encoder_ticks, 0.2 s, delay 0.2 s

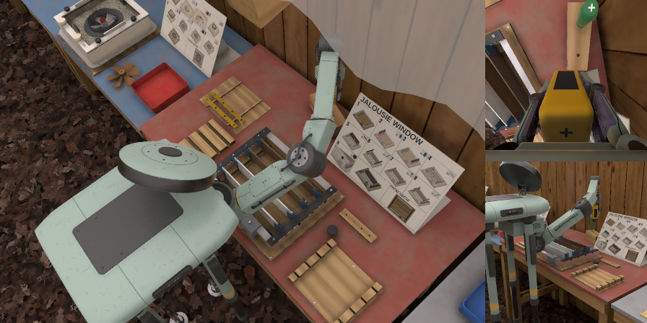R joints 34 123 -80 65 -63 110 -32, 772 49 249, 1 1 -100, 95 -32 0, 41. Torso joints 585. Base. Camera 9 -665 1520, 25 47 -85, 77 -62 -12
2432,3442,1134,2789,1335,3303,1685,41,585,0,0,2048

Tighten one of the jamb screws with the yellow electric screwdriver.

2479,3445,1160,2851,1359,3300,1712,32,585,0,0,2048
